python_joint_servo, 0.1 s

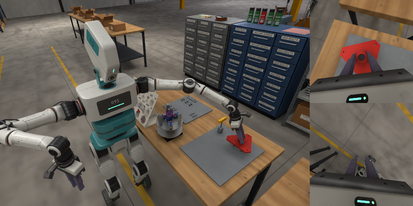R joints 129 66 -121 113 -75 89 -77, 400 -328 1028, 0 0 -100, -86 -50 0, 30. L joints 88 58 -113 38 -72 48 4, 590 668 879, 38 18 -91, 43 -90 0, 45. Torso joints 384. Base. Camera 1015 -274 1789, -70 44 -56, 56 83 -5
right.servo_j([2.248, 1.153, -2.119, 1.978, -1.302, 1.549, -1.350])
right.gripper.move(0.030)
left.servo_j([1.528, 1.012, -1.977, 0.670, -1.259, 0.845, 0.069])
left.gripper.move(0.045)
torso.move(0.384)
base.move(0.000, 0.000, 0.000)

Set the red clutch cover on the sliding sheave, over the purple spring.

right.servo_j([2.247, 1.157, -2.120, 1.980, -1.305, 1.547, -1.351])
left.servo_j([1.678, 1.058, -2.014, 0.751, -1.320, 0.934, 0.112])
left.gripper.move(0.032)
torso.move(0.385)
